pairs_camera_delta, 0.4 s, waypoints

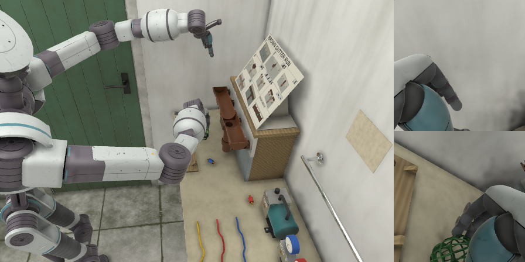R 40 -14 1600, 18 77 61, 31 -63 71, 40, tips 21 27 153, 34 87 154, 9 88 154. L 73 -426 1509, 31 68 66, 12 66 -74, 19, tips 22 -31 153, 22 -85 155, 8 -54 93. Base. Camera 1161, 2 -75 -66

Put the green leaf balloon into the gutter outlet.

R: position x=+0 y=-5 z=-5 rotation rx=-0.1 ry=+0.0 rz=+0.1 grip=-16 thumb thumb_x=+0 thumb_y=+9 thumb_z=-2 index index_x=-1 index_y=-4 index_z=-1 middle middle_x=+0 middle_y=-5 middle_z=-2 | L: position x=+0 y=+0 z=+0 thumb thumb_x=+0 thumb_y=+0 thumb_z=+0 index index_x=+0 index_y=+0 index_z=+0 middle middle_x=+0 middle_y=+0 middle_z=+0 | base forward=+0 left=+0 turn_left=+0.0
